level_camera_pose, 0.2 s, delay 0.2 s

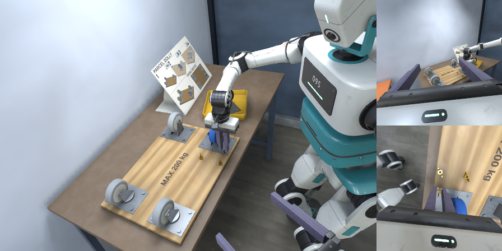R 28 853 840, 0 100 0, -88 0 47, 16. L 48 492 286, -54 7 84, 84 -3 55, 128. Base. Camera 919, -10 64 76, 99 15 0
R507713460500600500412500547016 L512623322446507584584497555128 B500500500

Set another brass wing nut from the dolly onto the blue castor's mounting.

R502711448500600500400500494016 L512623321
